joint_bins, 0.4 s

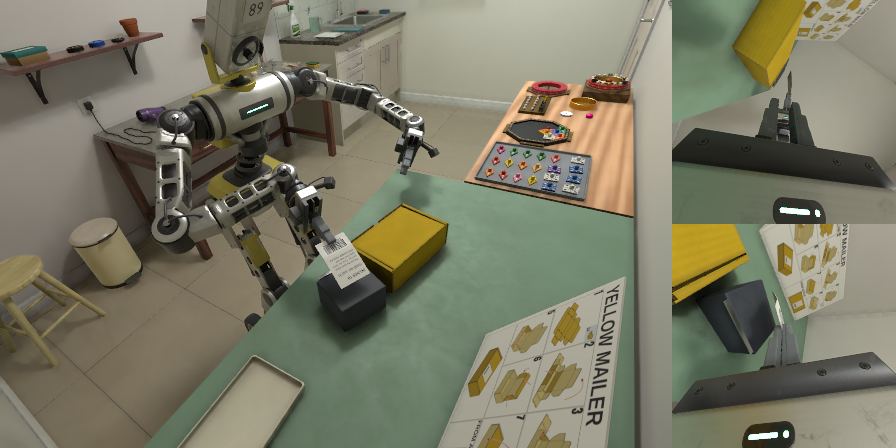R joints 55 36 -72 119 -6 -93 -9, 537 -153 157, 91 -22 -34, 33 -8 94, 0. L joints 14 66 -24 99 145 -46 21, 468 235 137, 44 -88 -18, 34 -3 94, 16. Torso joints 396. Base. Camera 995 -536 672, -59 52 -62, 72 69 -10

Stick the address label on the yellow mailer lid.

129 116 126 122 126 125 126 0 145 131 113 130 115 134 152 37 128 128 128 128
